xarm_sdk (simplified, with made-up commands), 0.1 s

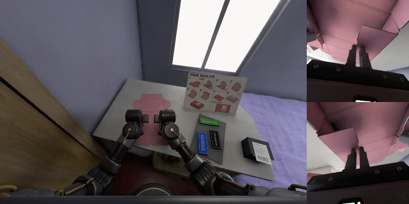R 553 -50 94, 43 10 -90, 1 99 12, 10. L 554 77 94, 42 -11 -90, 0 99 -12, 10. Base. Head 0 49. Camera 128 0 780, 66 0 -75, 0 -100 0
right.set_servo_cartesian([553.1, -49.5, 94.3, 172.6, 25.1, 176.3])
right.set_gripper_position(75)
left.set_servo_cartesian([554.0, 76.6, 94.2, -172.5, 24.9, -177.0])
left.set_gripper_position(78)
base.move(0.0, 0.0, 0.0)
head.move(0.0, 48.8)

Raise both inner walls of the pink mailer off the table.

right.set_servo_cartesian([553.4, -58.3, 105.2, 174.2, 25.3, 183.0])
right.set_gripper_position(76)
left.set_servo_cartesian([554.3, 82.6, 103.1, -175.2, 24.9, -182.9])
head.move(0.2, 48.7)
